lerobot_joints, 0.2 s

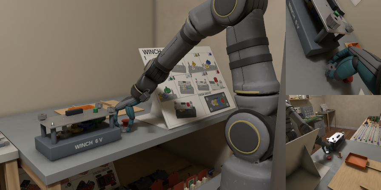R joints 2 6 -4 121 46 28 -70, 476 25 14, 0 0 -100, 89 46 0, 16, tips 12 25 104, 20 53 106, 6 54 105. Torso joints 386. Base. Camera -160 508 290, 73 -65 -20, -67 -75 -1
{"j1.pos": 2.4, "j2.pos": 6.3, "j3.pos": -4.0, "j4.pos": 121.1, "j5.pos": 46.1, "j6.pos": 28.4, "j7.pos": -70.4, "grip.pos": 20, "thumb_x.pos": 12.2, "thumb_y.pos": 25.1, "thumb_z.pos": 104.3, "index_x.pos": 19.9, "index_y.pos": 52.9, "index_z.pos": 105.6, "middle_x.pos": 5.6, "middle_y.pos": 54.4, "middle_z.pos": 105.0, "t1.pos": 386.4, "forward.pos": 0.0, "left.pos": 0.0, "turn_left.pos": 0.0}

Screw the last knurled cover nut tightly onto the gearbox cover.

{"j1.pos": 2.0, "j2.pos": 5.0, "j3.pos": -4.4, "j4.pos": 120.2, "j5.pos": 43.2, "j6.pos": 30.0, "j7.pos": -67.2, "grip.pos": 1, "thumb_x.pos": 14.2, "thumb_y.pos": 35.1, "thumb_z.pos": 101.3, "index_x.pos": 18.9, "index_y.pos": 47.3, "index_z.pos": 104.1, "middle_x.pos": 5.6, "middle_y.pos": 50.4, "middle_z.pos": 103.0, "t1.pos": 386.4, "forward.pos": 0.0, "left.pos": 0.0, "turn_left.pos": 0.0}
